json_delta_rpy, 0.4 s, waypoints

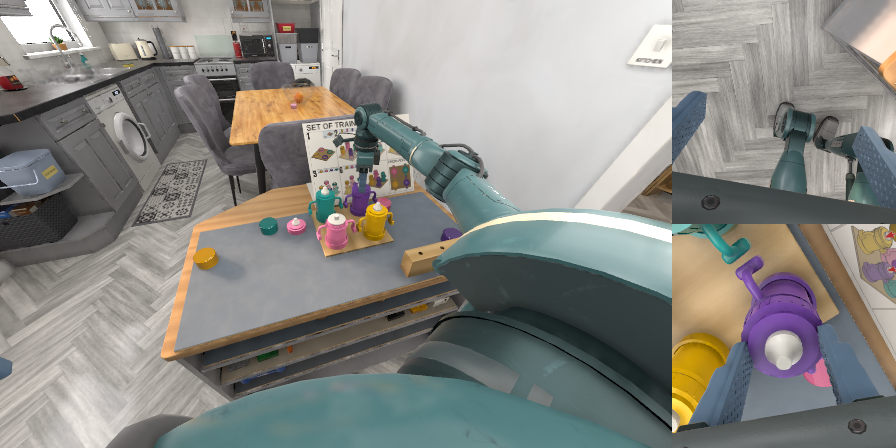R 544 -516 129, 1 0 -100, 73 -68 1, 50. L 417 280 199, 0 0 -100, 11 -99 -1, 110. Base. Head -38 41. Camera 93 -50 513, 59 -47 -66, -62 -78 0

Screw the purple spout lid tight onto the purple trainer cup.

{"right": {"position": {"x": 0.1, "y": 0.1, "z": -17.8}, "rotation": {"roll": 0.2, "pitch": 0.9, "yaw": -50.8}, "grip": 0.32}, "left": {"position": {"x": 1.6, "y": -1.5, "z": 0.1}, "rotation": {"roll": 0.1, "pitch": 0.1, "yaw": 0.0}}, "base": {"forward": -0.1, "left": 0.2, "turn_left": 0.0}, "head": {"pan": 0.1, "tilt": 0.0}}
